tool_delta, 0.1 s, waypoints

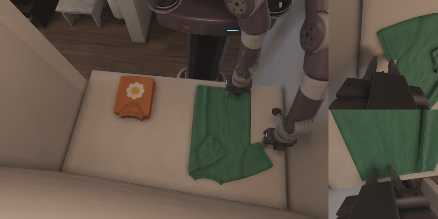R 235 873 382, 0 100 -1, -99 0 14, 36. L 348 856 142, -1 99 -12, -99 0 14, 33. Base. Camera 916, -9 94 34, 100 9 0

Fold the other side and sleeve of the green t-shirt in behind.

R477460512501501499500 L544495523500498500500 B500501500
